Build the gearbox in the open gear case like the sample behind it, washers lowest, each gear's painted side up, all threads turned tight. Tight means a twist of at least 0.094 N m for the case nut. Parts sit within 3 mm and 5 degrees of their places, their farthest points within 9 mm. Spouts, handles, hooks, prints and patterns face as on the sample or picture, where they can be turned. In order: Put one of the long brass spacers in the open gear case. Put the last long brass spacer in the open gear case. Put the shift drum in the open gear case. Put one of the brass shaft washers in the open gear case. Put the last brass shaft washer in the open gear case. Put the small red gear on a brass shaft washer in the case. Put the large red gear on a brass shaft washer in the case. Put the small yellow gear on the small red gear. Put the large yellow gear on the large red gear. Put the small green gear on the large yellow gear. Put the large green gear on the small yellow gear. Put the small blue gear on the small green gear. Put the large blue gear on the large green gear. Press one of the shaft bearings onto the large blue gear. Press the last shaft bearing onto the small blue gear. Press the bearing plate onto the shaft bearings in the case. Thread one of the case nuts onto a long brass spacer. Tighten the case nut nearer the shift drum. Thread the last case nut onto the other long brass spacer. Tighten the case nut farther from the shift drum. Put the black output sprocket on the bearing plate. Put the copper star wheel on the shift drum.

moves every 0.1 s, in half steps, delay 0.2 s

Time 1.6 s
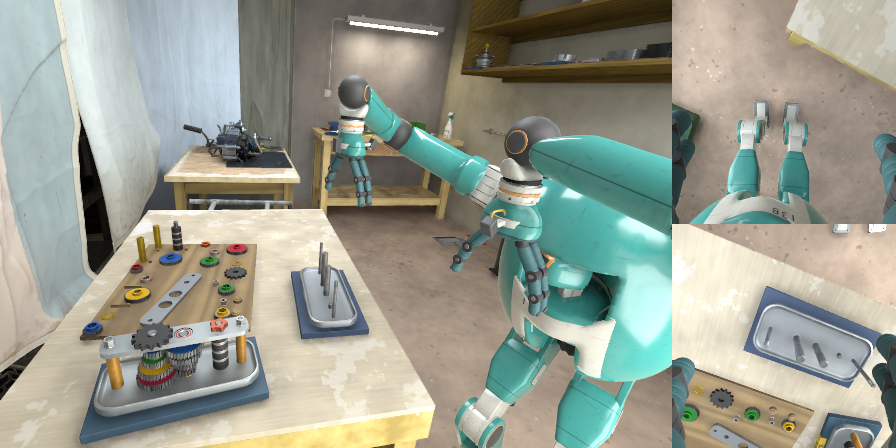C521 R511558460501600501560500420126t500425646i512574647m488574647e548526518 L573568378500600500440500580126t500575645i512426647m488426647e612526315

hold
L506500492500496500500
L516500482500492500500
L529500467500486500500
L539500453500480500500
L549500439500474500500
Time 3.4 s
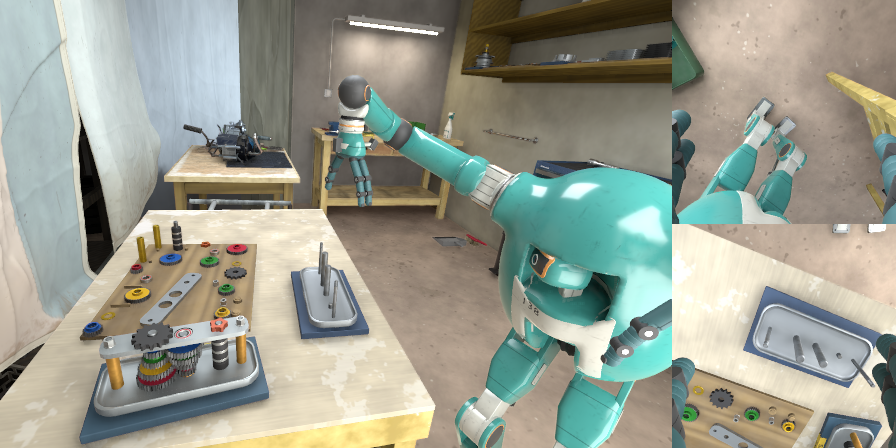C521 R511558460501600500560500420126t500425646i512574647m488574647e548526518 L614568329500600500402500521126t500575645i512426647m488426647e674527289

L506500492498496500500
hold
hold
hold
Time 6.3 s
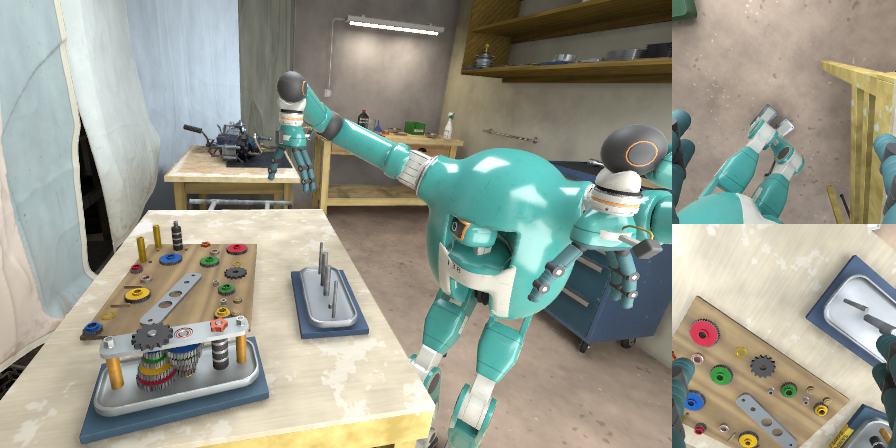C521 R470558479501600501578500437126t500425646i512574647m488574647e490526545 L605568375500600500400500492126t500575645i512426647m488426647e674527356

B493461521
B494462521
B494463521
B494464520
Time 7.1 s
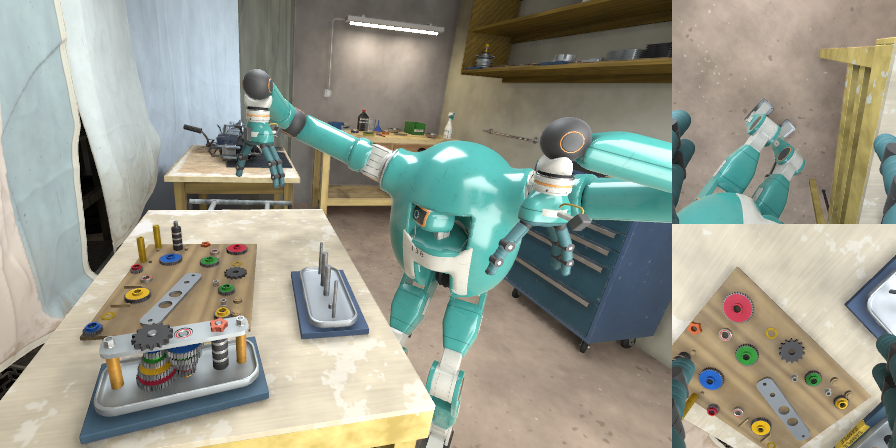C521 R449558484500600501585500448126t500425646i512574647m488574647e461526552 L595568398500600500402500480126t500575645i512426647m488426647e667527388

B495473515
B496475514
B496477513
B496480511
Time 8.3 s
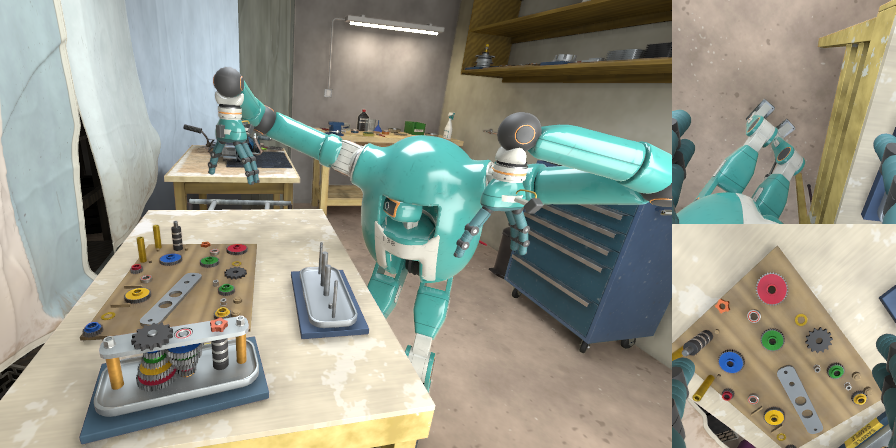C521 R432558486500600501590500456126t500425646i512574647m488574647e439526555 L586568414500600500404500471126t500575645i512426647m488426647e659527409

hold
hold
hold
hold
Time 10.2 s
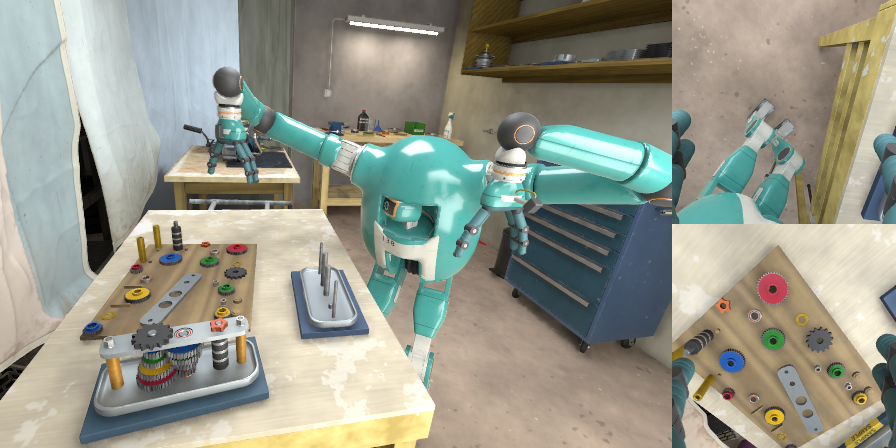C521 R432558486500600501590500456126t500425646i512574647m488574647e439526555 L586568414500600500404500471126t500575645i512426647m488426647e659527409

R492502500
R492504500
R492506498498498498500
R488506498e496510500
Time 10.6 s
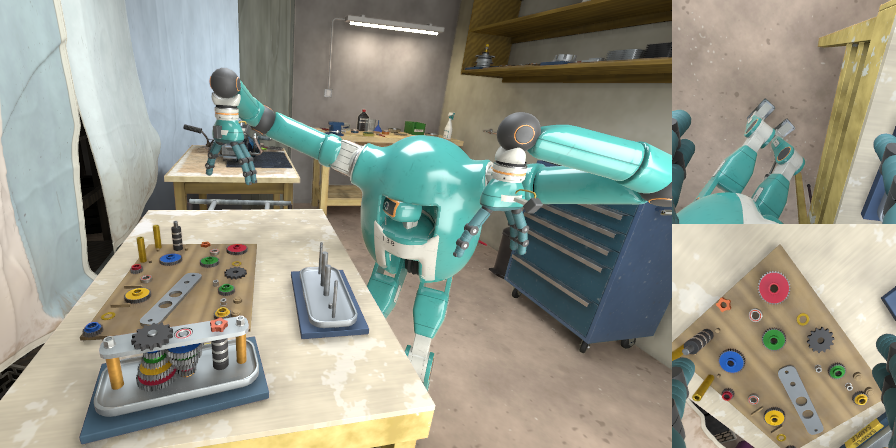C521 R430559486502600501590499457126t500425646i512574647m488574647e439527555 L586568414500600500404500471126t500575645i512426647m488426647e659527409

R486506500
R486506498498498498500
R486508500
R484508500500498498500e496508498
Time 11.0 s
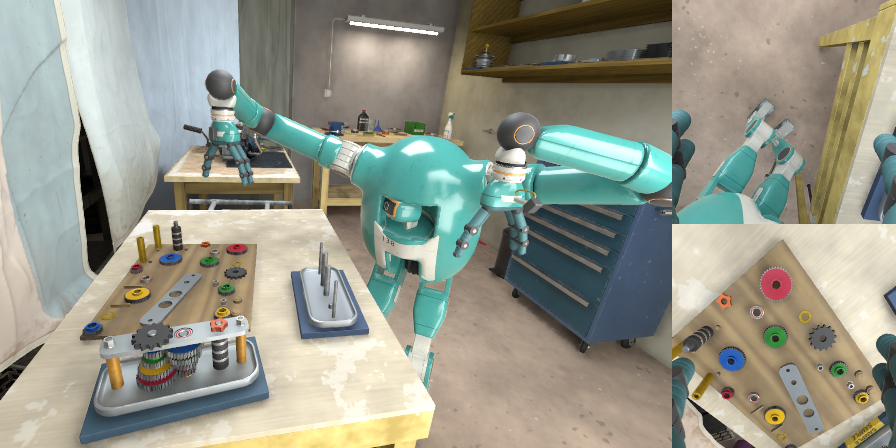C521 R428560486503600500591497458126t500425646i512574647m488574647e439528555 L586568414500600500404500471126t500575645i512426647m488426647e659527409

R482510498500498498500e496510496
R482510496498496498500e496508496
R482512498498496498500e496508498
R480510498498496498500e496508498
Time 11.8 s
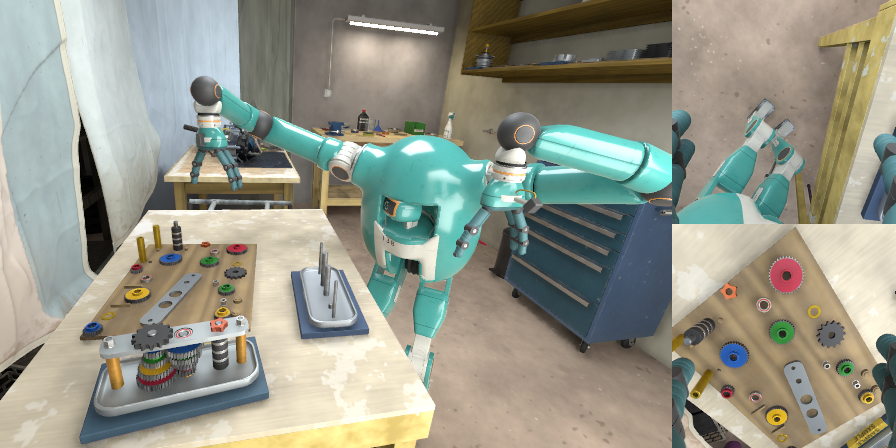C521 R420565485507600498592493462126t500425646i512574647m488574647e438531553 L586569414500600500404500471126t500575645i512426647m488426647e659527409

R476514497498496498500e494510492
R476514495498496498500e496506492
R476516495498496498500e496506492
R474514495498496498500e496506492
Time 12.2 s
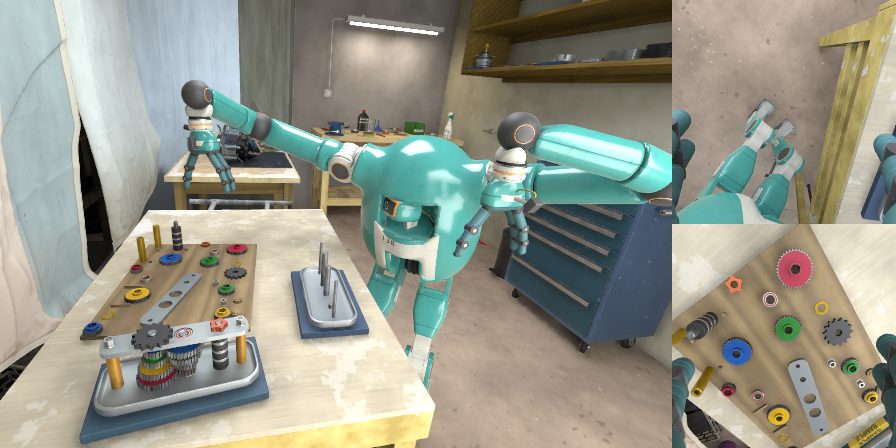C521 R415568484509600497593490465126t500425646i512574647m488574647e437533552 L586569414500600500404500471126t500575645i512426647m488426647e659527409

R474512495498494498500e494506488
R474514497e494506488
R474514495500496500500e496506490
R474512495498494500500e494504486
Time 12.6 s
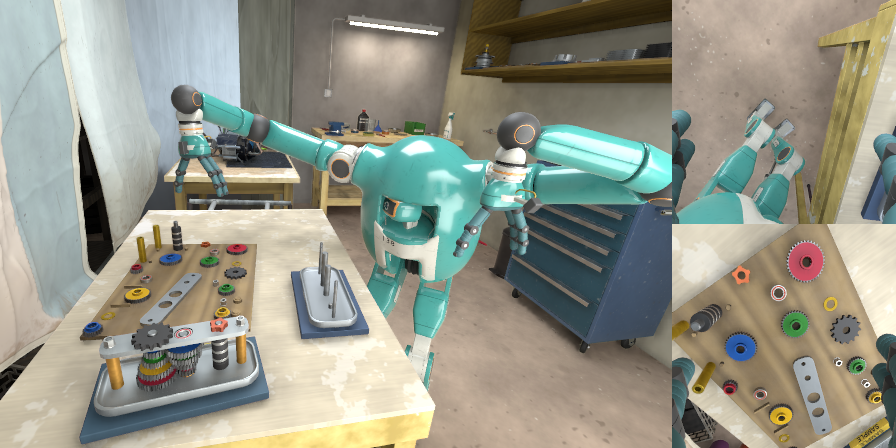C521 R409571483511599496594489468126t500425646i512574647m488574647e436534549 L586568414500600500404500471126t500575645i512426647m488426647e659527409

R474512495498494498500e496502488
R474512497498496500500e496500488
R474510497500496500500e496500486
R476510499500494500500e494500484
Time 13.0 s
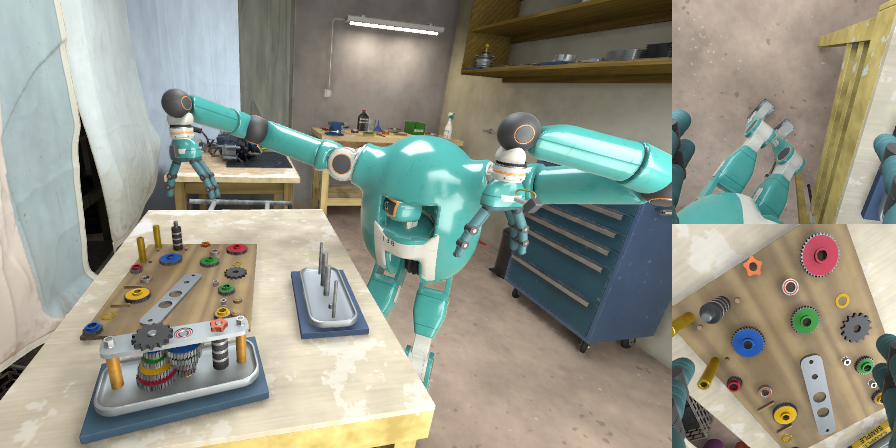C521 R404573482512599495595488472126t500425646i512574647m488574647e435534547 L586568414500600500404500471126t500575645i512426647m488426647e659527409

R476506497498494502500e496496488
R474510499500494502500e498496488
R474506501500494502500e498494488
R476504501500494502500e498494488
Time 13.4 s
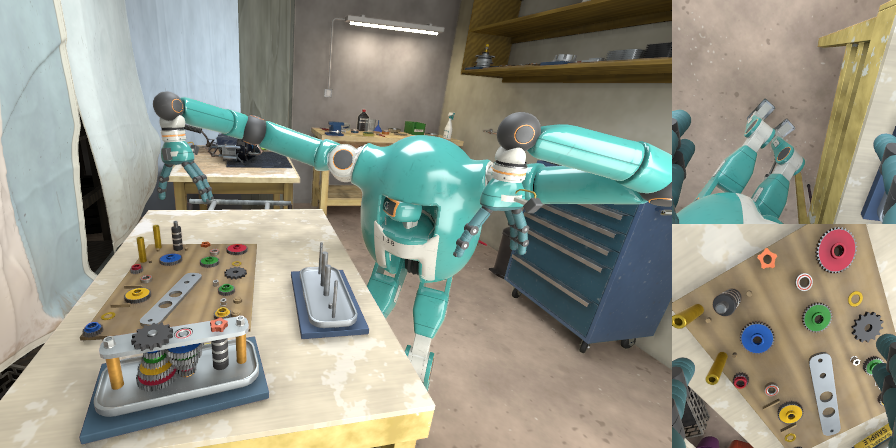C521 R398575482511599495596488476126t500425646i512574647m488574647e434534544 L586568414500600500404500471126t500575645i512426647m488426647e659527409

R476504501500496502500e498494488
R476504501500496502500e500494490
R478502503500496502500e500490490
R478500505500494502500e500490490
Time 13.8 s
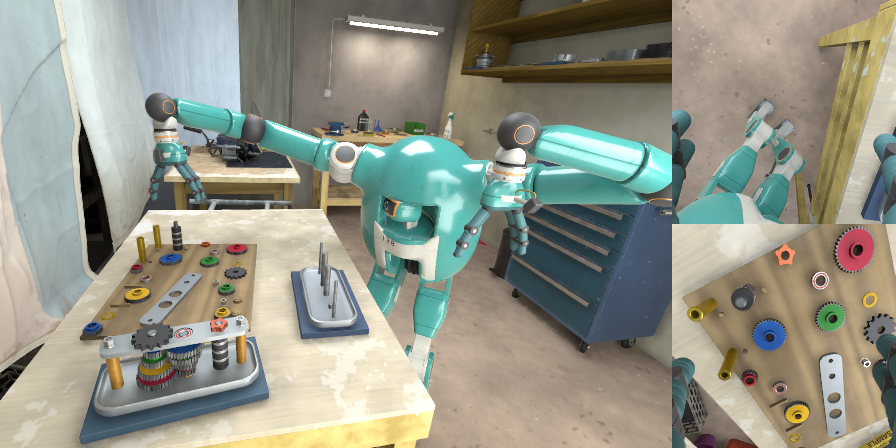C521 R393576483511599496597489480126t500425646i512574647m488574647e434533542 L586568414500600500404500471126t500575645i512426647m488426647e659527409

R478498507502494504500e500490490
R478498509502496504500e500492492
R480498510500496504500e500494496
R480496510500496504500e500490494
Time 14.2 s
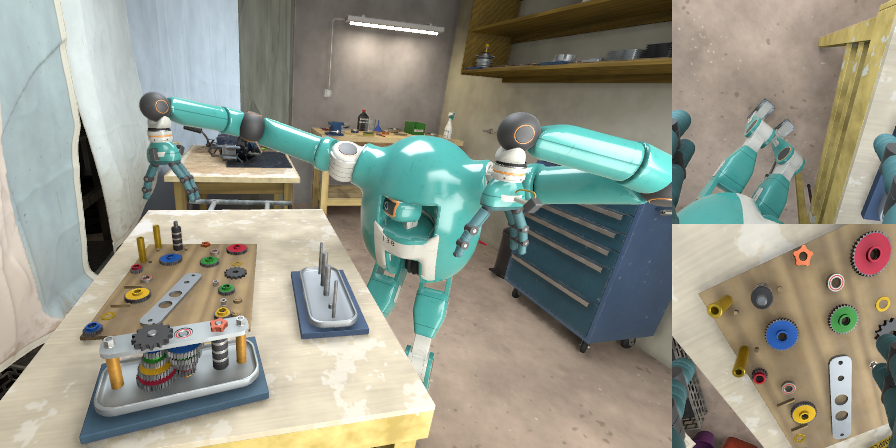C521 R388576484508600497598491484126t500425646i512574647m488574647e434531539 L586568414500600500404500471126t500575645i512426647m488426647e659527409

R482496510502496504500e502492496
R482494510e502492494
R482496512502498504500e502492496
R482494512500496504500e502490498
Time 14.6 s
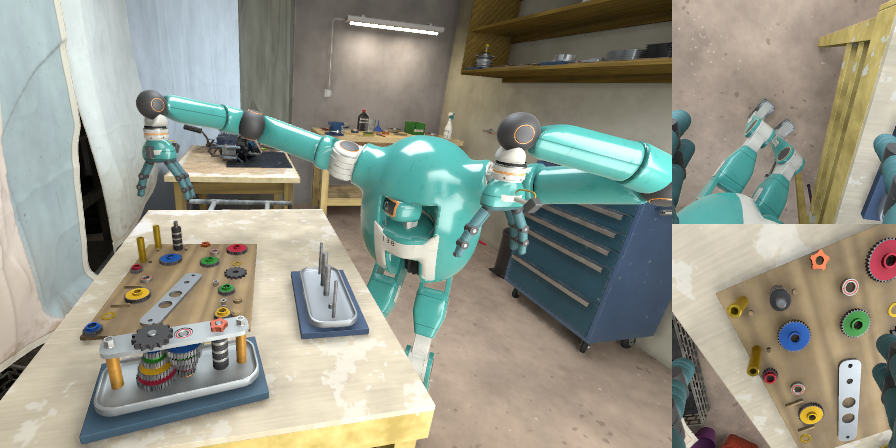C521 R384575486507600498599493486126t500425646i512574647m488574647e434529538 L586568414500600500404500471126t500575645i512426647m488426647e659527409

R484494514502496504500e502492498
R486492514e502492498
R486494512502498504500e502492498
R486494512e502492498
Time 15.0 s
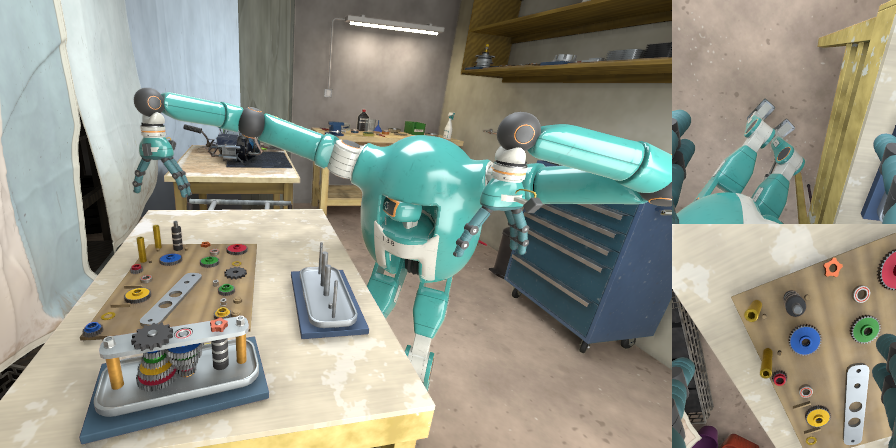C521 R380573489504600499599496489126t500425646i512574647m488574647e434528538 L586568414500600500404500471126t500575645i512426647m488426647e659527409

R488494512500498502500e502494500
R490494512500498502500e500496500
R490496510502498502500e502496498
R492496510502498502500e502494500
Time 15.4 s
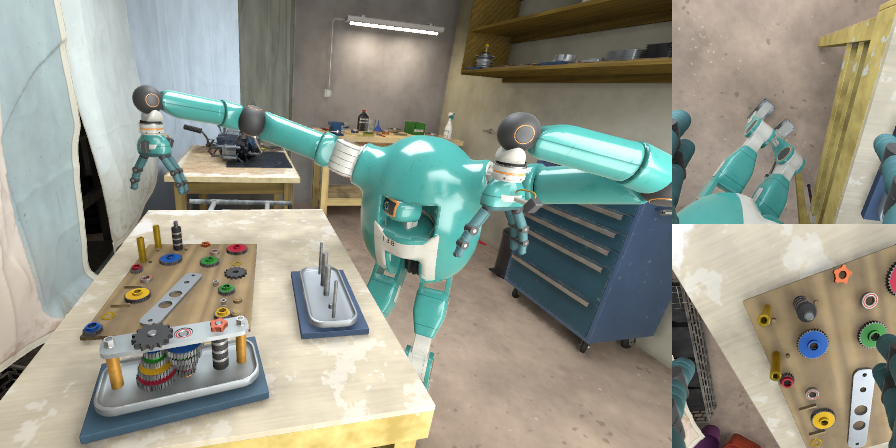C521 R378572492502600499599498490126t500425646i512574647m488574647e435526538 L586568414500600500404500471126t500575645i512426647m488426647e659527409

R494496508e504494502
R494496508500500502500
R494496506
hold
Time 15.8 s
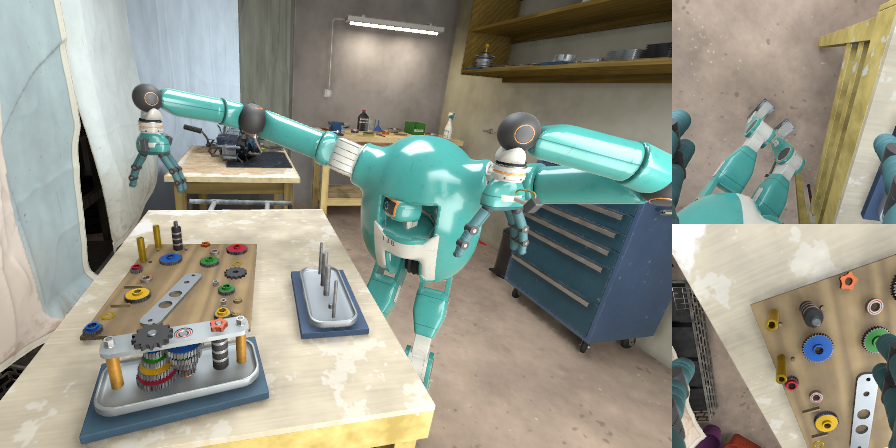C521 R376571493501600500600499491126t500425646i512574647m488574647e435525538 L586569414500600500404500471126t500575645i512426647m488426647e659527409

R498498502
R498500502500498502500
hold
R500500500500500500500
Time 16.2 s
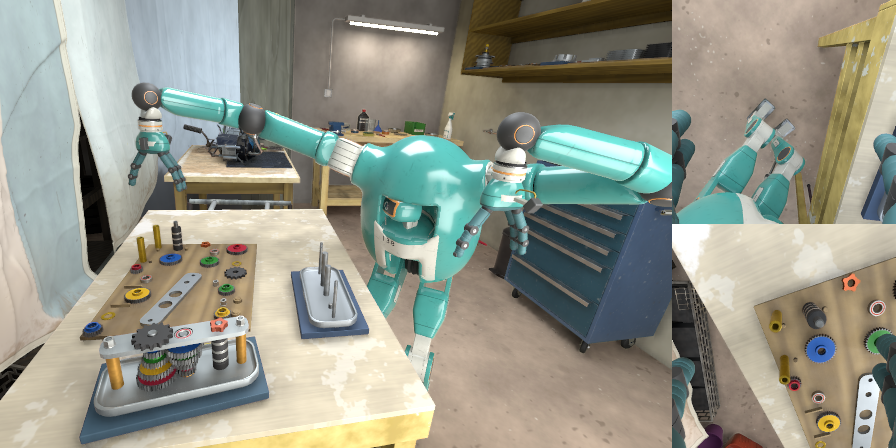C521 R376571494500600500600500491126t500425646i512574647m488574647e435525538 L586568414500600500404500471126t500575645i512426647m488426647e659527409

hold
hold
R498516500500514500500t500503500i500497500m500497500
R496532498500528500500t500512500i500489500m500489500
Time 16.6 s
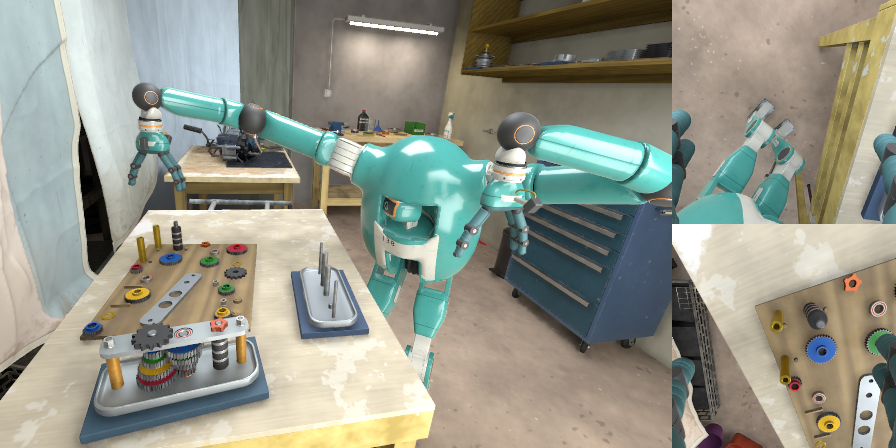C521 R376571494500600500600500491126t500425646i512574647m488574647e435525538 L586568414500600500404500471126t500575645i512426647m488426647e659527409

R494550496500540500500i500488500m500488500
R494562496500548500500t500510499i500489499m500489499
R494574496500554498500t500507499i500490499m500490499
R492578494500556500500t500506500i500489500m500489500
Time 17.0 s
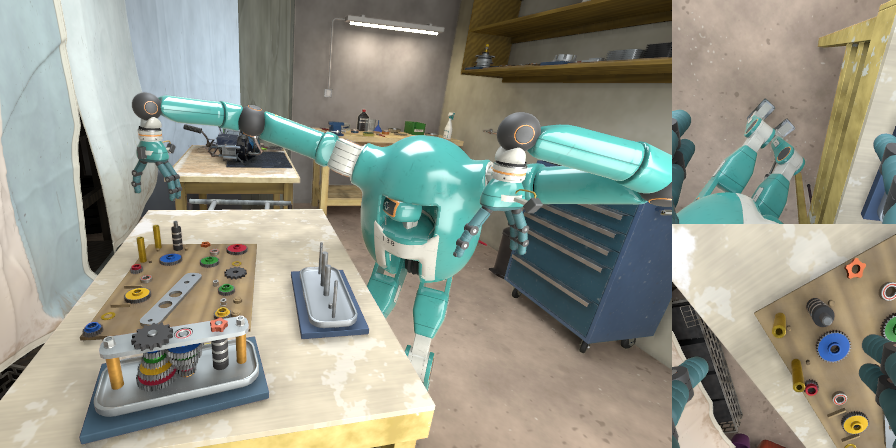C521 R375581493500600500594500465106t500437646i512561647m488561647e435527538 L586568414500600500404500471126t500575645i512426647m488426647e659527409

R492572494500552500500t500506500i500488500m500488500
R494560496500542500500t500506500i500487497m500487497e496506486
R496544498498532500500t500508500i500488493m500488493e498500490
R498528496498522500500t500508500i500487486m500487486e498504494
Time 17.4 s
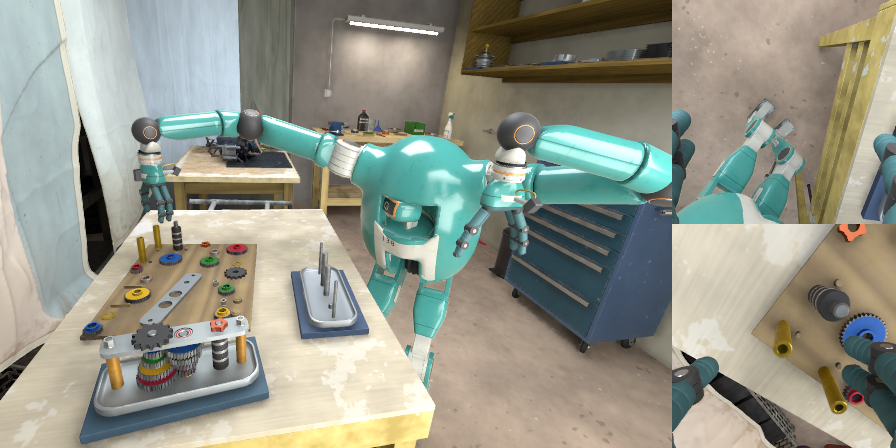C521 R373596493500600501574500433084t500445645i512546646m488546646e434530536 L586568414500600500404500471126t500575645i512426647m488426647e659527409

R498516498500512500500t500509498i500488487m500488487e500504496
Rt500509494i500489491m500489491
Rt500509491i500490497m500490497
Rt500511487i500494499m500494499
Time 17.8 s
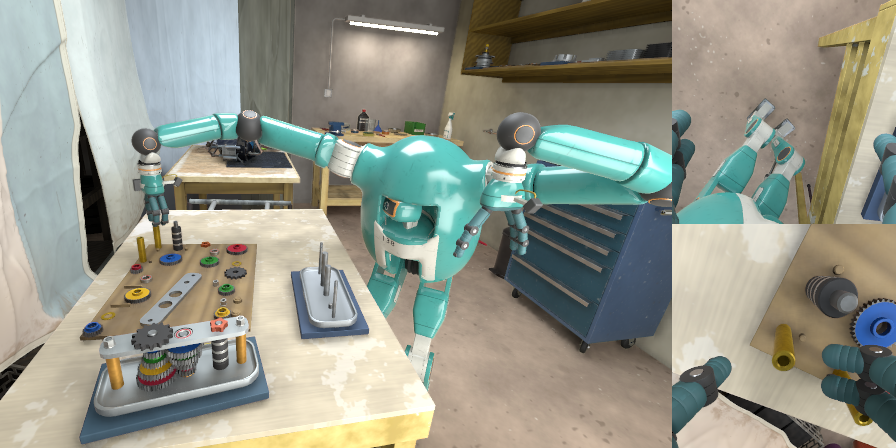C521 R373600492500600500566500425053t500458642i512528631m488528631e433530534 L586568414500600500404500471126t500575645i512426647m488426647e659527409

Rt500511489i500495500m500495500
Rt500509493i500495500m500495500
Rt500507498
Rt500506500i500497500m500497500
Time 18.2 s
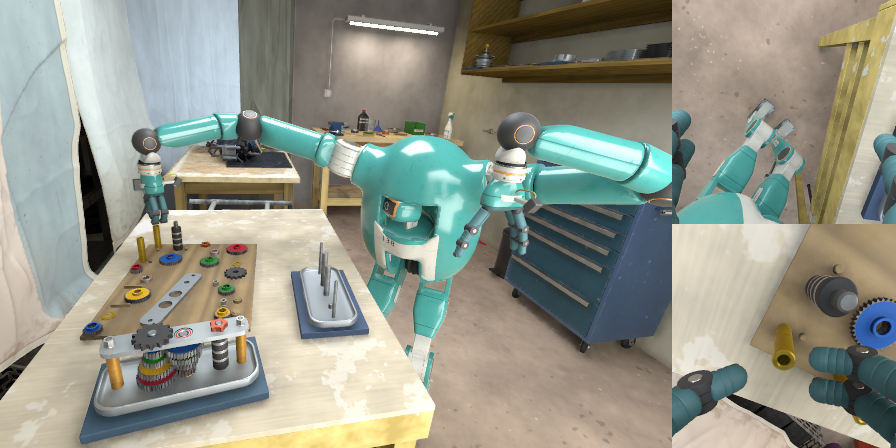C521 R373600492500600500566500425035t500470630i512522631m488522631e433530534 L586568414500600500404500471126t500575645i512426647m488426647e659527409

Rt500506500
Rt500503500
Rt500505498i500497498m500497498
Rt500503500i500499500m500499500
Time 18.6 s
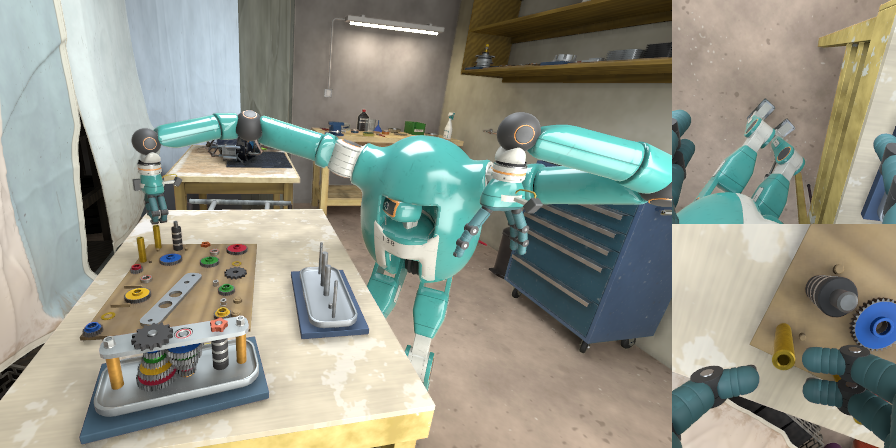C521 R373600492500600500567500425026t500477629i512519631m488519631e433530534 L586568414500600500404500471126t500575645i512426647m488426647e659527409

Rt500503499i500497499m500497499
R500508500t500500501i500500501m500500501
R500518500t500500501i500501501m500501501
R500526500t500500501
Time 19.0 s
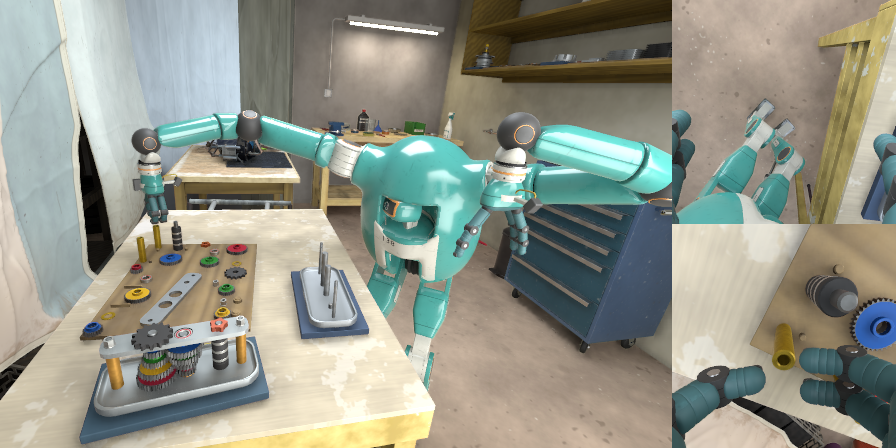C521 R373601492500600500566500425020t500480629i512517630m488517630e433530534 L586568414500600500404500471126t500575645i512426647m488426647e659527409

R500528500
R500524500i500501500m500501500
R500516498
R500508500
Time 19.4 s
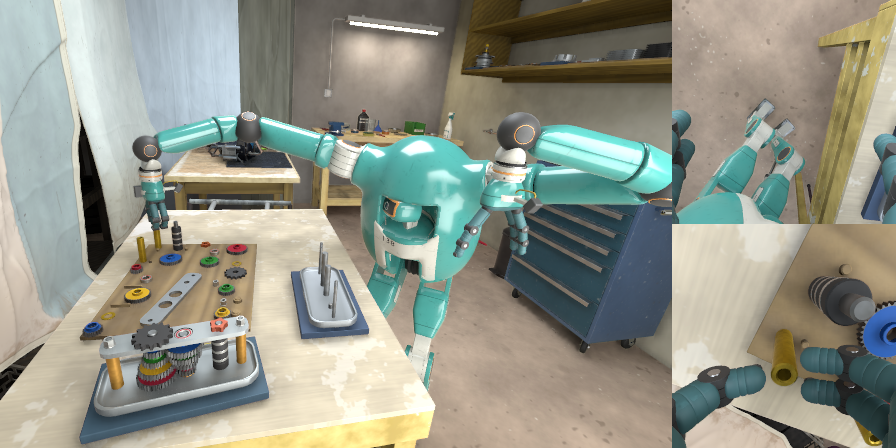C521 R373606492500600500567500425022t500480630i512519631m488519631e433531534 L586568414500600500404500471126t500575645i512426647m488426647e659527409

hold
R500500500
hold
Rt500503500i500497500m500497500
Rt500506500i500495500m500495500
Ri500495500m500495500
Rt500504500i500495500m500495500
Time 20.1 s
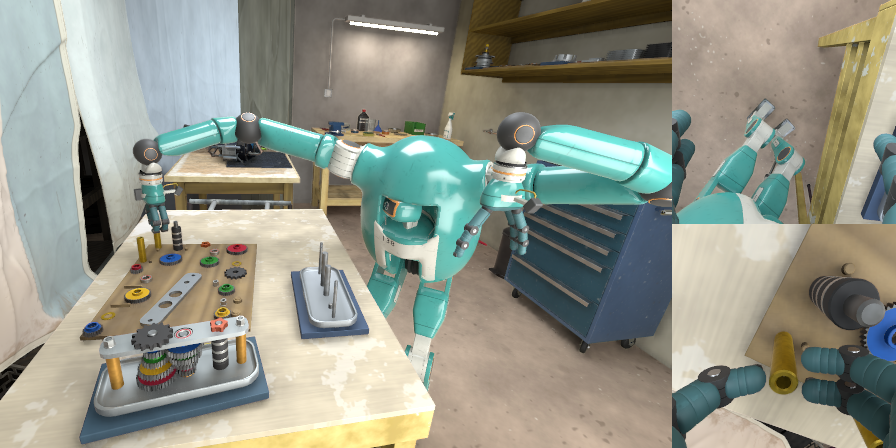C521 R373607492500600500567500425019t500481630i512518631m488518631e433532533 L586568414500600500404500471126t500575645i512426647m488426647e659527409

Rt500503500i500495500m500495500
Rt500498500i500495500m500499500
Ri500495500
Rt500502498i500499499m500497498
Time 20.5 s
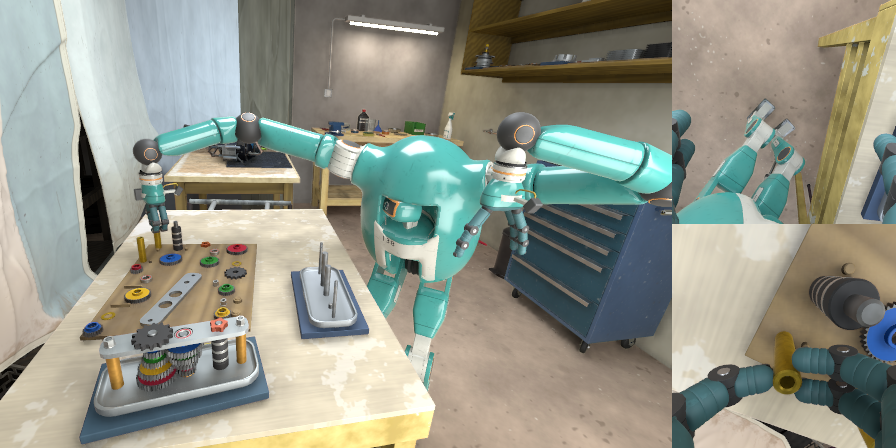C521 R373607492500600500567500425010t500485630i512512631m488513631e433532533 L586568414500600500404500471126t500575645i512426647m488426647e659527409

Rt500507497i500499498m500495498
Rt500505498i500501499m500497499
Rt500504498i500499499m500497499
R500490500i500498499m500496498
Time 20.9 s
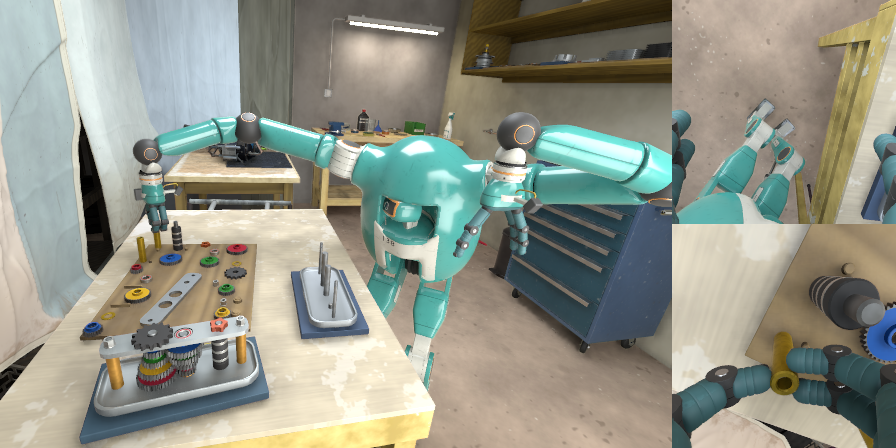C521 R373607492500600500566500425008t500486629i512510630m488512631e433532533 L586568414500600500404500471126t500575645i512426647m488426647e659527409

R500478500t500504497i500497498m500495497
R500456500t500505498i500496498m500494497
R504438500
R516424492500496500500t500506497i500495498m500493497
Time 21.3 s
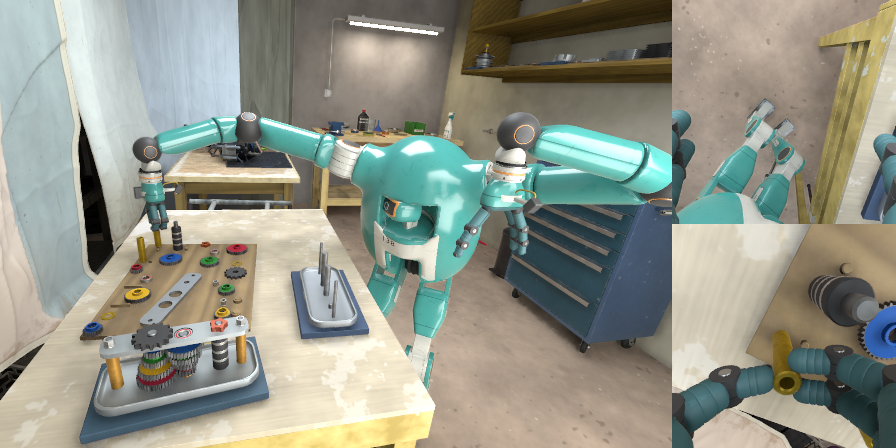C521 R373604492500600500567500425008t500486629i512511630m488512631e433531534 L586568414500600500404500471126t500575645i512426647m488426647e659527409

R532420481500492500500
R557436467500488500500t500507496m500492496
R579460456500484500500i500495497
R591480448500480500500
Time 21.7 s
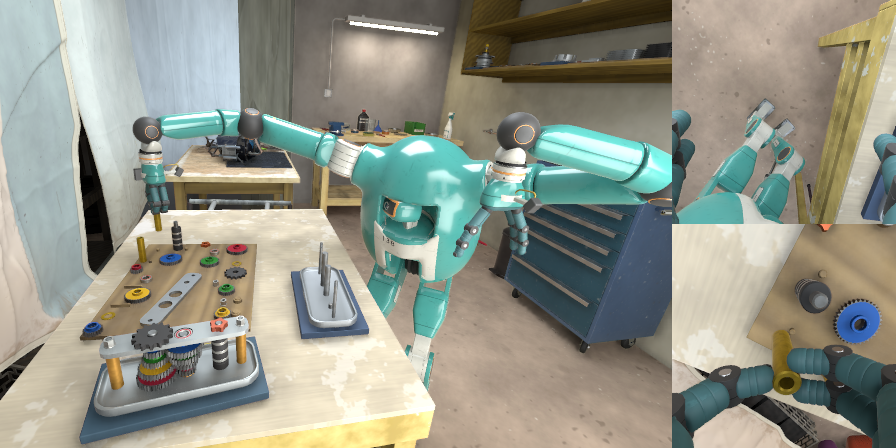C521 R377588489500600500569500428008t500486629i512510630m488512631e435527539 L586568414500600500404500471126t500575645i512426647m488426647e659527409

R593488444500480500500
R595492444500480498500
R595492446500478498500
R595492446500478498500e500488484
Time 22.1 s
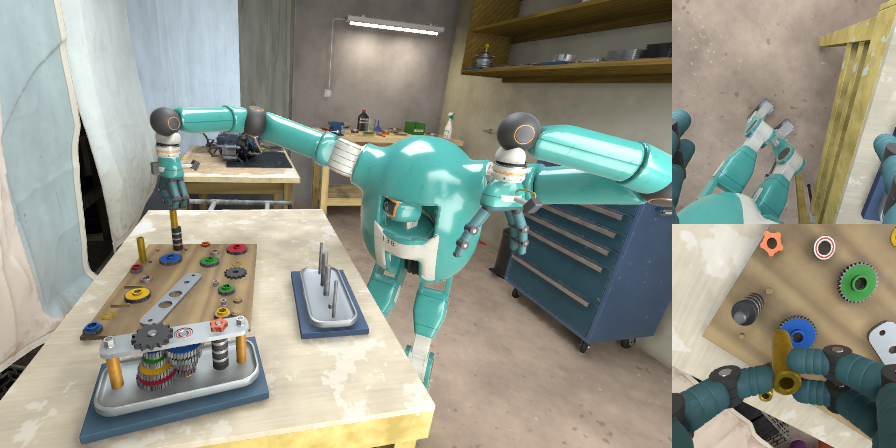C521 R397584478499600500579501438008t500486629i512510630m488512631e436527542 L586568414500600500404500471126t500575645i512426647m488426647e659527409

R595492444500480500500e501484476
R595492444500480500500
R595494446500480498500
R595492446500480498500
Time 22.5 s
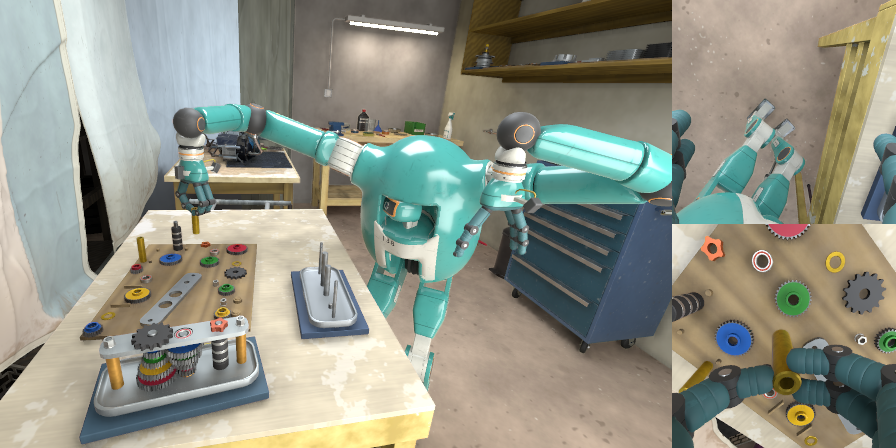C521 R417583466499600500587501451007t500486629i512510630m488512631e435524538 L586569414500600500404500471126t500575645i512426647m488426647e659527409

R595494446500478498500
R595492444500478500500e505478444
R593492446500480500500e509474440
R593492446500480498500
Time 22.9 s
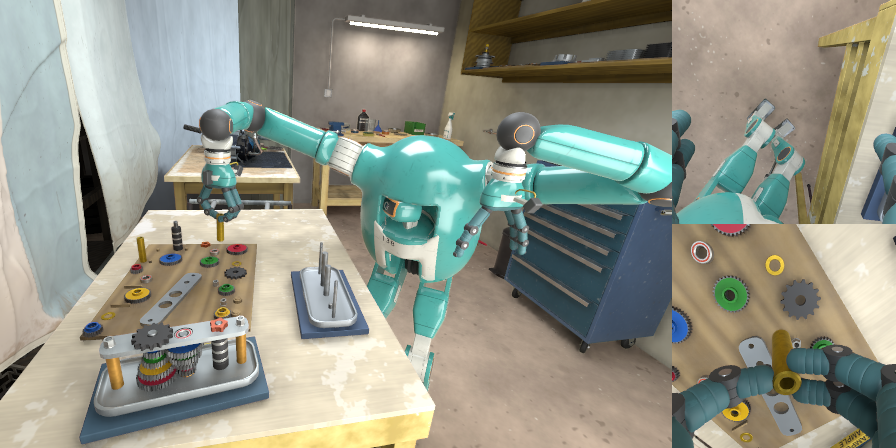C521 R437581454500600500594500466007t500486629i512510630m488512631e436521527 L586568414500600500404500471126t500575645i512426647m488426647e659527409

R595492446500480498500
R595492444500480500500
R595492444498478500500t500507497i500495498m500491495e526478425
R595492446498478498500e532476425
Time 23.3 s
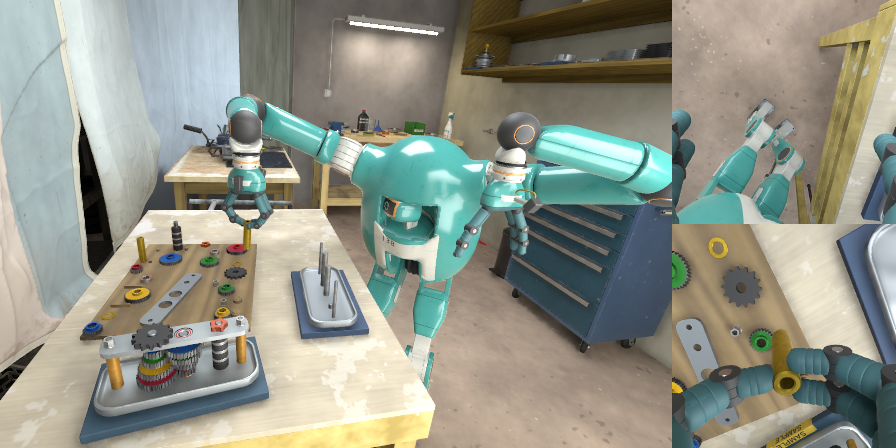C521 R457580442500600501598500480007t500486629i512510630m488512631e439516512 L586568414500600500404500471126t500575645i512426647m488426647e659527409

R595490446500480498500
R595492444500480500500
R593494446500480500500
R593492446498480500500e552486425
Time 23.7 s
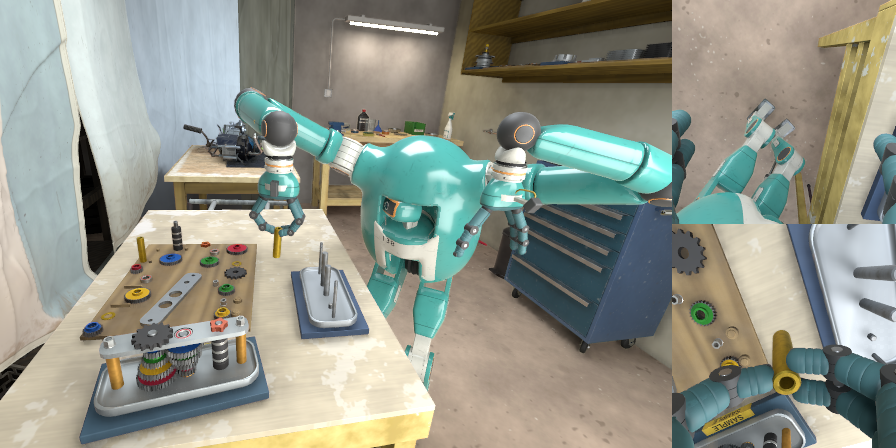C521 R478578430500600500600500496007t500486630i512510630m488512631e446512495 L586568414500600500404500471126t500575645i512426647m488426647e659527409

R593492446498480500500e558486427
R585492452500480500500e558492433
R573494458500484498500e551500443
R555496467500488498500e541500459
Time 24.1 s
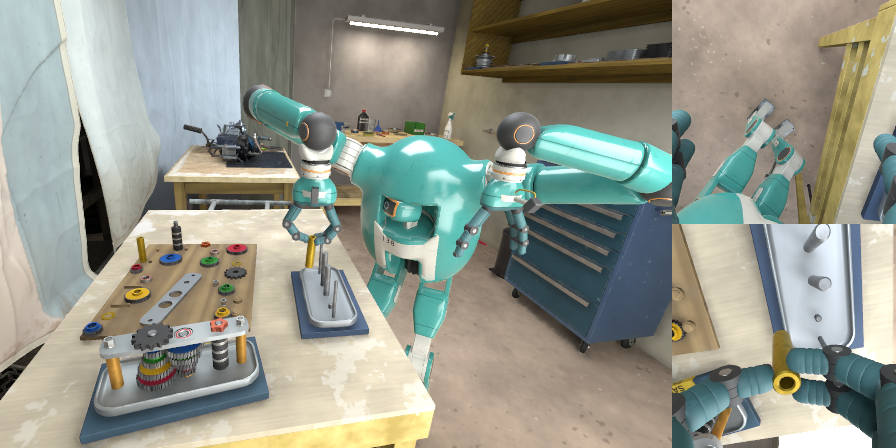C521 R498577418499600500599501511007t500486630i512510630m488512631e458510479 L586568414500600500404500471126t500575645i512426647m488426647e659527409

R540496479498492500500
R522496489498494500500
hold
hold
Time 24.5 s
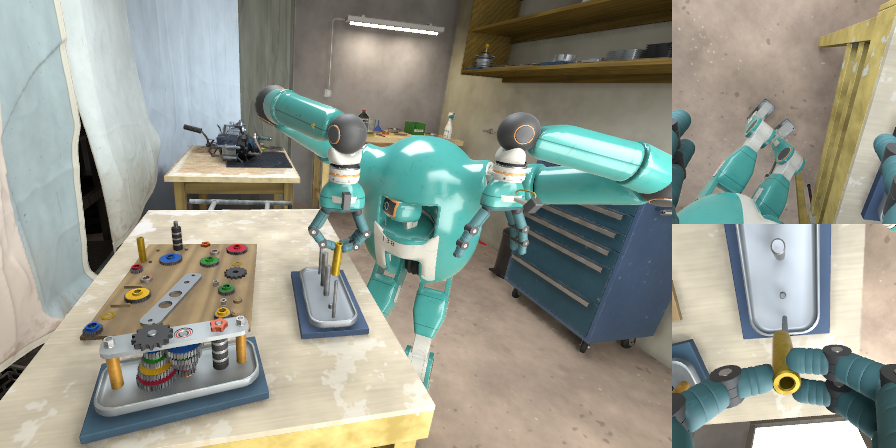C521 R509576412500600500598500520007t500486630i512510631m488512631e465510472 L586568414500600500404500471126t500575645i512426647m488426647e659527409

hold
hold
R498502500500500498500
R496502502500500496500
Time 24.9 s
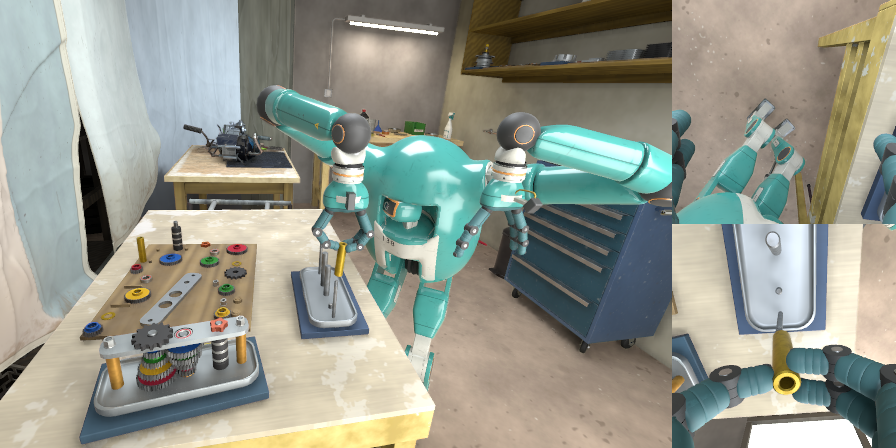C521 R509576412500600500598500520007t500486630i512510631m488512631e465510472 L586568414500600500404500471126t500575645i512426647m488426647e659527409

R494502502498500494500
R494504502498500494500
R492504500498500494500
R494502500
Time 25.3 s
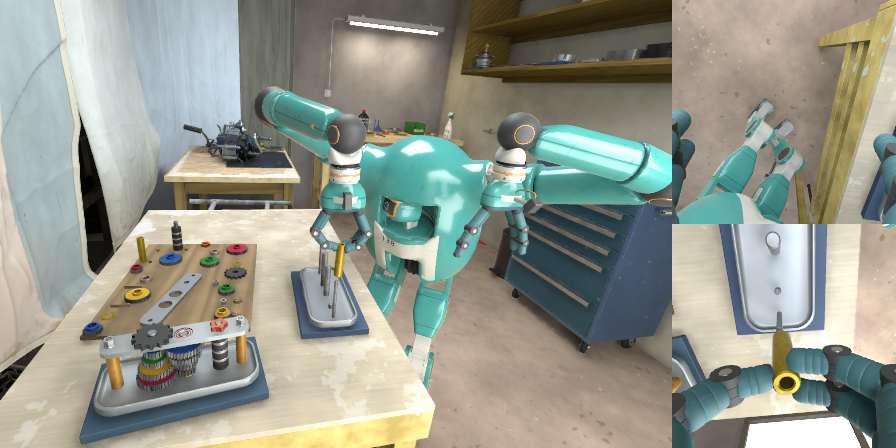C521 R508577412504600499598496520007t500486630i512510631m488512631e462511473 L586568414500600500404500471126t500575645i512426647m488426647e659527409

R496504502500500498500
R500510502500500498500
R500512500
R500512500
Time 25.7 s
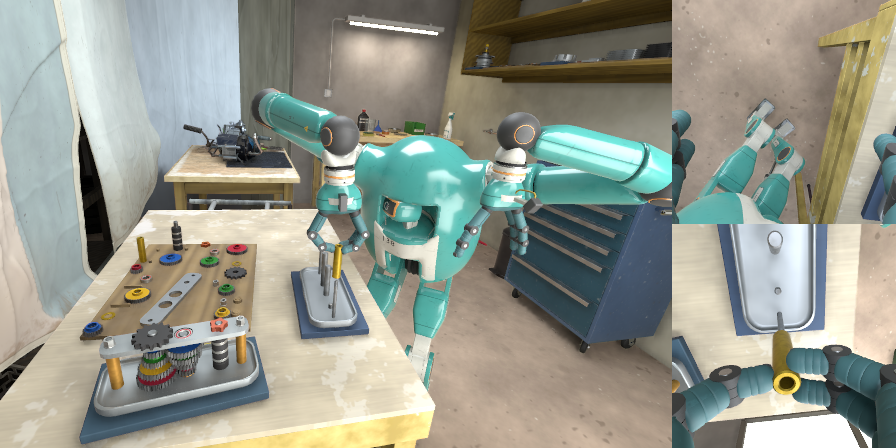C521 R507578412506600499598494520007t500486630i512510631m488512631e461512474 L586568414500600500404500471126t500575645i512426647m488426647e659527409

R500510500
R500510500
R500508500
Rm500490494
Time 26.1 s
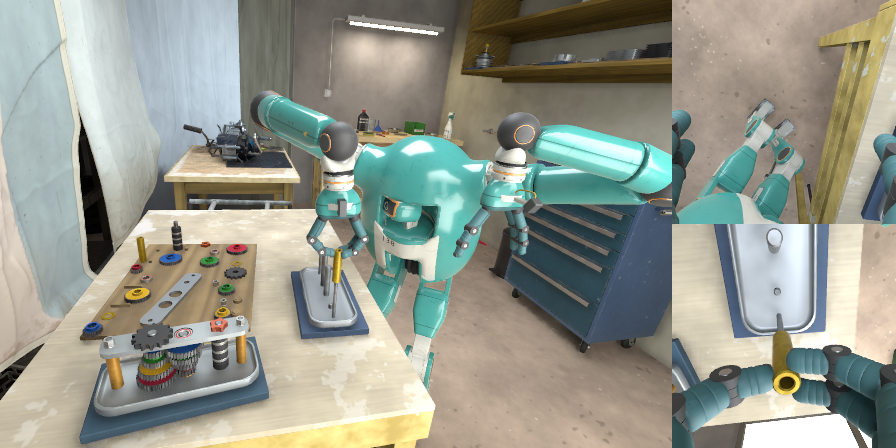C521 R507580412506600499598494520007t500486630i512510631m488512631e460514474 L586568414500600500404500471126t500575645i512426647m488426647e659527409

hold
R500500500
hold
R500504500
R500514500
R500526500
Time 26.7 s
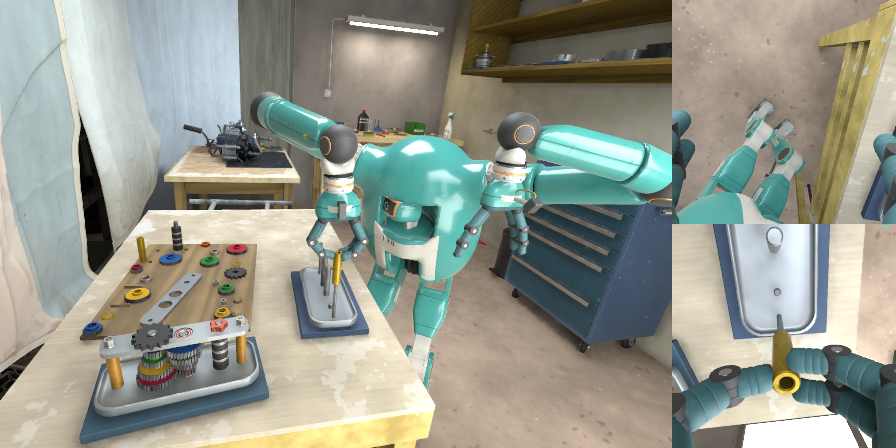C521 R507581412506600499598494520007t500486630i512510631m488512631e460514474 L586568414500600500404500471126t500575645i512426647m488426647e659527409

R500540500
R500550500e498516492
R500556500e500518490
R500558500e498522490
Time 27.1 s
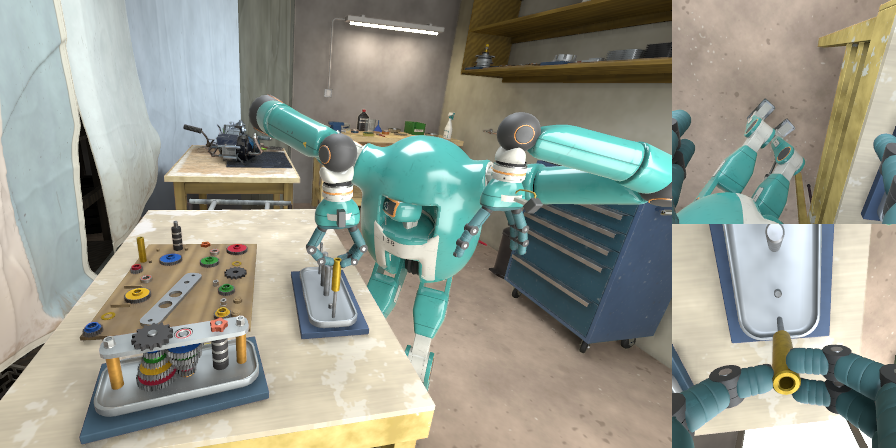C521 R507588412506600499598494520007t500486630i512510631m488512631e460517472 L586568414500600500404500471126t500575645i512426647m488426647e659527409

R500554500
R498540500
R500530500
R500520500
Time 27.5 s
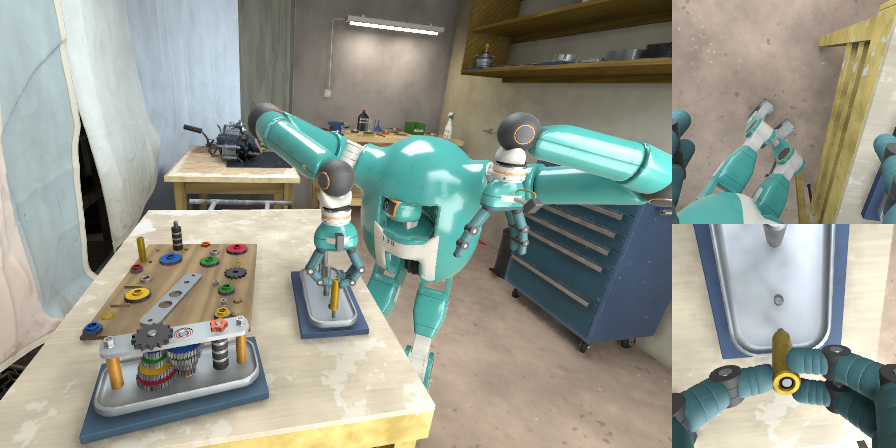C521 R507600412506600499598494520007t500486630i512509631m488512631e459522470 L586568414500600500404500471126t500575645i512426647m488426647e659527409

hold
hold
Rt500506497i500496498m500491494
Rt500503499i500498499m500496498
Rt500499500i500501500m500501500
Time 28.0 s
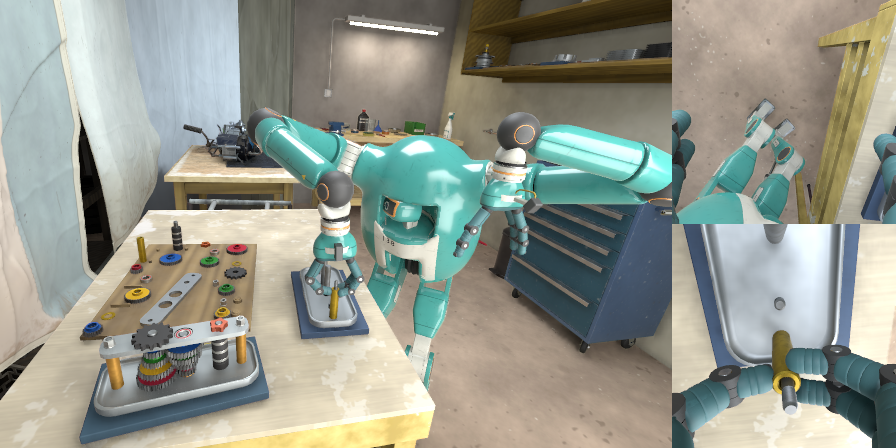C521 R507603412506600498598494520007t500486630i512509630m488512631e459523470 L586568414500600500404500471126t500575645i512426647m488426647e659527409

Rt500498500i500502500m500502500
Rt500497500i500503500m500503500
R500502500t500496500i500504500m500504500
Rt500495500i500508500m500506500
R500500500t500497500m500504500
